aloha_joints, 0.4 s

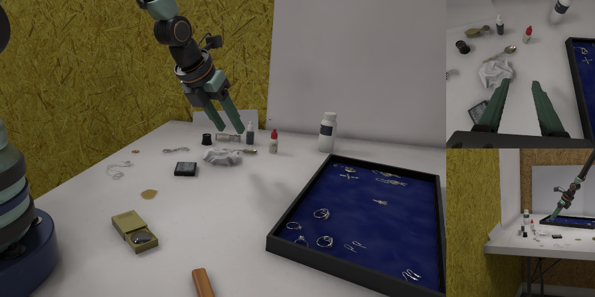R joints 22 16 133 -6 171, 418 -168 844, 56 -22 -80, -25 -96 9, 39. Camera -188 -404 1038, 87 36 -35, 39 -92 2
[0.381, 0.281, 2.317, -0.098, 2.983, 0.49]

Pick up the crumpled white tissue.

[0.243, 0.547, 2.204, -0.290, 2.992, 0.45]
